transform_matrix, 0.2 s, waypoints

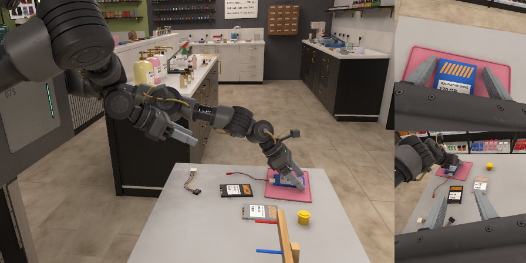R 541 57 223, 79 32 -53, 38 -92 0, 52. L 871 224 20, 66 -8 -75, -12 -99 0, 86. Camera 688 -707 524, -15 93 -34, 99 15 -3
right matrix: 0.488 0.381 0.785 0.541 0.205 -0.924 0.322 0.057 0.849 0.004 -0.529 0.223; gripper: 0.052
left matrix: 0.743 -0.119 0.659 0.871 -0.089 -0.993 -0.080 0.224 0.664 0.000 -0.748 0.020; gripper: 0.086

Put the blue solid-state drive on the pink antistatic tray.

right matrix: 0.485 0.386 0.785 0.542 0.207 -0.923 0.326 0.057 0.850 0.004 -0.527 0.222
left matrix: 0.740 -0.119 0.662 0.867 -0.088 -0.993 -0.080 0.227 0.666 0.001 -0.746 0.032
